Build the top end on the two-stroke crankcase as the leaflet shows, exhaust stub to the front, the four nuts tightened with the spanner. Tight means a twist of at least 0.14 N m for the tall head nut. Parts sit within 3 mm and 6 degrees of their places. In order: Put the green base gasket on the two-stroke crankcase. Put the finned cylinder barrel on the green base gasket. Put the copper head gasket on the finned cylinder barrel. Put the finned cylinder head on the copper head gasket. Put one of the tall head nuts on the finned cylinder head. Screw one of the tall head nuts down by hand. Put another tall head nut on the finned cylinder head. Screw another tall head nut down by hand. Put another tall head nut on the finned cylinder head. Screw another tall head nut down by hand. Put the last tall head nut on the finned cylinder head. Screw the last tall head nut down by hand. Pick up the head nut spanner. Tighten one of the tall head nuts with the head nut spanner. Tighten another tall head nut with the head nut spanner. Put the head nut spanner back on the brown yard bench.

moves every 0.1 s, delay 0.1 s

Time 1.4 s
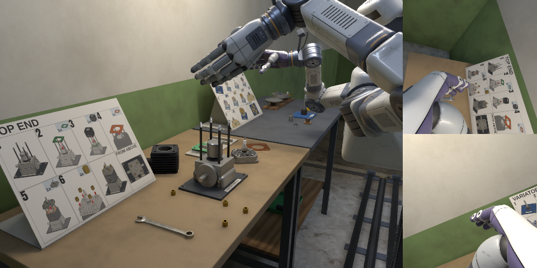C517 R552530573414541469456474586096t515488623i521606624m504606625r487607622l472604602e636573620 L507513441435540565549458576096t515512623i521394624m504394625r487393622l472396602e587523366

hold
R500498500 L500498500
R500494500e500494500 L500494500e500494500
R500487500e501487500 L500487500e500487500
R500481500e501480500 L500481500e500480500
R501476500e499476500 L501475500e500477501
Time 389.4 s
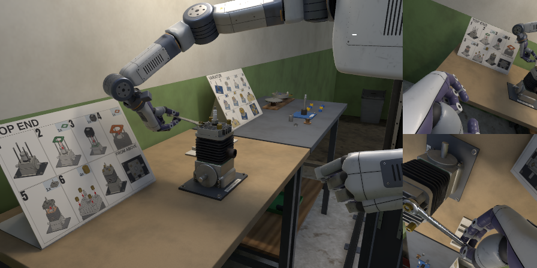C517 R481565513574506567498600492000t516539624i524554625m506554625r490543556l478542551e503493516 L557554366501557582600500499017t517476607i517430608m506456574r490460566l478461560e654552354

R499499497500495500500
R497499494500492500500
R497500494500493500500
hold
hold
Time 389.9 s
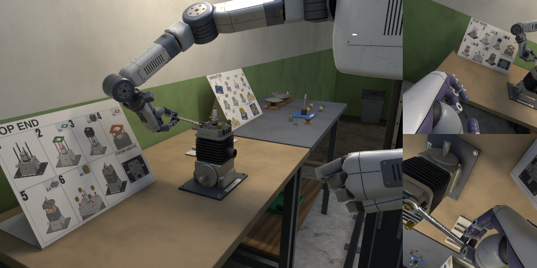C517 R480565511568506573499600493000t516539625i524554625m506554625r490543556l478542551e502493514 L557554366501557582600500499017t517476607i517430608m506456574r490460566l478461560e653552354

hold
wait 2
Rt500509496
hold
hold
R501500500
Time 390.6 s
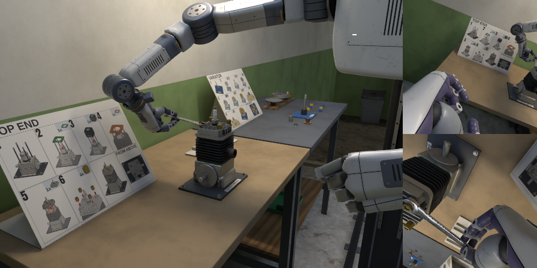C517 R480565511568506573499600493000t515539624i524554625m506554625r490543556l478542551e502493514 L557554366501557582600500499017t517476607i517430608m506456574r490460566l478461560e653552354

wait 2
R500500500
R498500500
R497500501
R496500502
R495500503
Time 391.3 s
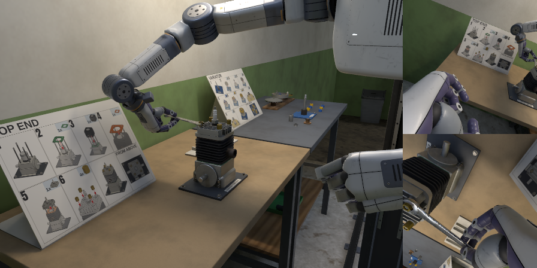C517 R479566511568506573499600492000t515539624i524554625m506554625r490543556l478542551e502493513 L558554366501557582600500499017t517476607i517430608m506456574r490460566l478461560e653552354

R495499503
R495499503
hold
hold
hold
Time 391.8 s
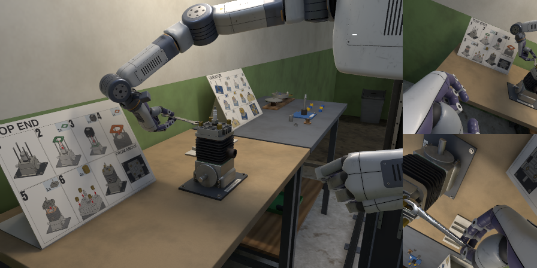C517 R477565513568506573499600493000t515539624i524554625m506554625r490543556l478542551e502494512 L557554366501557582600500499017t517476607i517430608m506456574r490460566l478461560e653552354

R492498505
R483495508500499500500
R479487505500496500500
R482480498500492500500
R489480493500487500500
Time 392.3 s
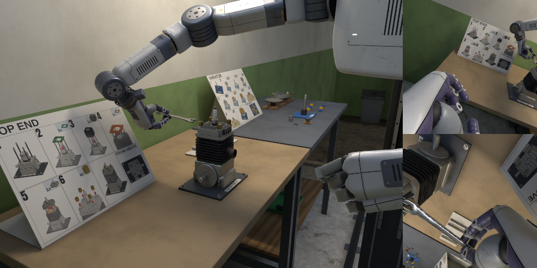C517 R471562515566506575499600492000t515539624i524554625m506554625r490543556l478542551e501493509 L557554366501557582600500499017t517476607i517430608m506456574r490460566l478461560e653552354

R496487489499484500500e497483500
R500493487499482499500t502509497
R501496486500481499500
R502499485500481500500
R502499484500481500500
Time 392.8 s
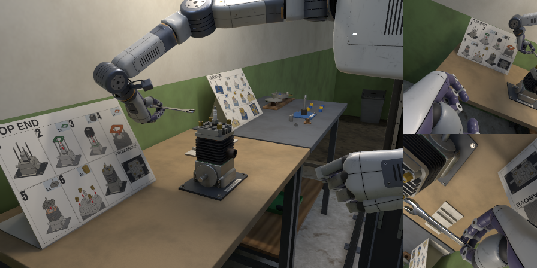C517 R468557510541506591502600492000t516539624i524554625m506554625r490543556l478542551e500487509 L558554366501557582600500499017t517476607i517430608m506456574r490460566l478461560e654552354

R504499485500481500500
R504499485500481499500
R505501486500482499500
R506503486500482500500e499492497
R507505488500482500500
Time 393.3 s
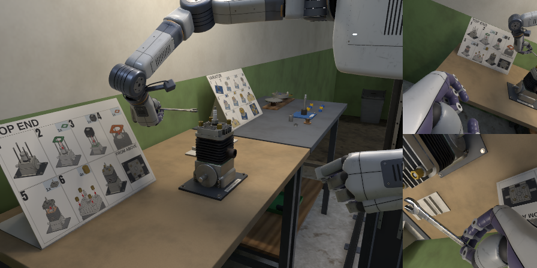C517 R468557502510506599505600493000t516539624i524554625m506554625r490543556l478542551e500483508 L558554366501557582600500499017t517476607i517430608m506456574r490460566l478461560e654552354

R509508489500483500500
R513513492500487499500
R517517496500493499500
R518516501500497500500
R515511504
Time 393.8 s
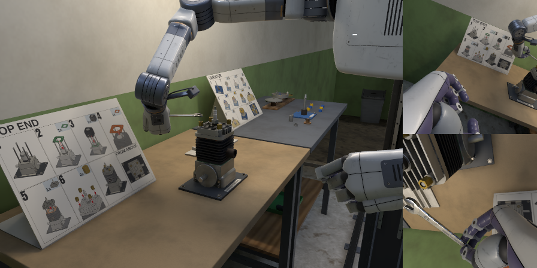C517 R474563498488506599507600495000t516539624i524554625m506554625r490543556l478542551e500484508 L558554366501557582600500499017t517476607i517430608m506456574r490460566l478461560e653552354

R509505504t500509497
R504501502
hold
hold
hold
